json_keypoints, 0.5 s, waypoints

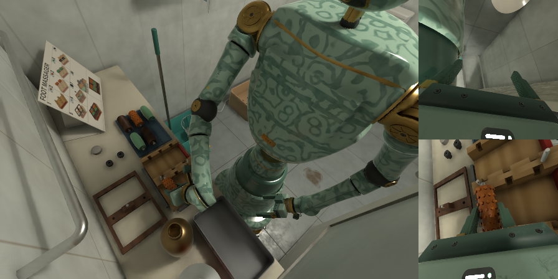R 485 -139 824, 16 -64 -75, -96 5 -26, 43. L 175 135 635, 46 -61 -64, 89 29 36, 110. Base. Camera 602 141 1606, -41 -39 -83, -75 66 6
{"right": {"points": [465.9, -61.8, 914.0, 515.7, -140.7, 832.3, 455.3, -137.3, 816.2]}, "left": {"points": [120.7, 208.6, 712.0, 233.3, 153.5, 658.0, 117.7, 116.2, 611.7]}, "base": [0.0, 0.0, 0.000]}

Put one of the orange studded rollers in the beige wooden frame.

{"right": {"points": [462.4, -73.2, 902.2, 507.2, -143.2, 812.4, 461.3, -140.6, 800.1]}, "left": {"points": [120.6, 208.6, 712.3, 233.2, 153.5, 658.3, 117.6, 116.1, 612.0]}}
